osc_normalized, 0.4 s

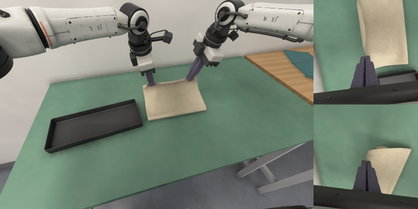R 612 -211 103, 18 21 -96, -97 -11 -20, 2. L 596 -36 102, 22 -16 -96, -97 -10 -20, 2. Base. Camera 148 -9 452, 67 -8 -74, -11 -99 0

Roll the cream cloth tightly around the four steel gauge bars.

[0.413, 0.042, -0.145, 0.021, -0.224, -0.001, 1.00, 0.417, 0.044, -0.145, 0.026, -0.228, 0.008, 1.00, 0.000, 0.000, 0.000]
